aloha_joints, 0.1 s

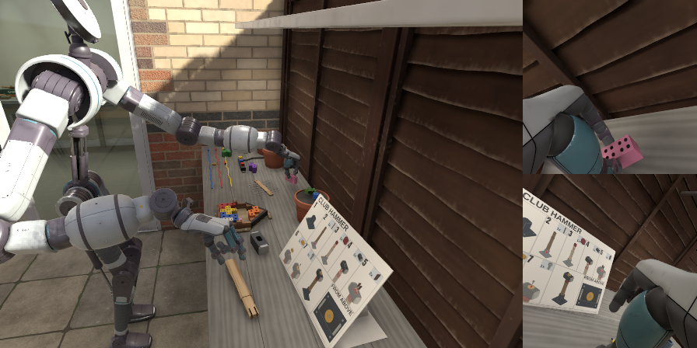R joints -18 46 17 121 -4 -54 58, 518 -600 950, 38 -28 -88, 76 -46 47, 36, tips 22 19 153, 22 96 155, 8 54 93. L joints 59 6 -32 46 -3 -63 53, 943 160 841, 4 2 -100, -89 -46 -4, 8, tips 21 -37 153, 24 -77 155, 9 -54 80. Torso joints 561. Base. Camera 453 -1340 1571, 19 89 -42, 98 -20 2
[1.026, 0.104, -0.566, 0.800, -0.045, -1.106, 0.920, 0.07, 0.021, -0.037, 0.153, 0.024, -0.077, 0.155, 0.009, -0.054, 0.080, -0.312, 0.810, 0.289, 2.105, -0.062, -0.938, 1.012, 0.30, 0.022, 0.019, 0.153, 0.022, 0.096, 0.155, 0.008, 0.054, 0.093, 0.561, 0.000, 0.000, 0.000]

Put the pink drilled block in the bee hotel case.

[1.013, 0.142, -0.557, 0.960, 0.013, -1.204, 0.825, 0.00, 0.023, -0.050, 0.150, 0.025, -0.065, 0.151, 0.009, -0.055, 0.079, -0.312, 0.810, 0.289, 2.105, -0.062, -0.938, 1.012, 0.30, 0.022, 0.019, 0.153, 0.022, 0.096, 0.155, 0.008, 0.054, 0.093, 0.561, 0.000, 0.000, 0.000]
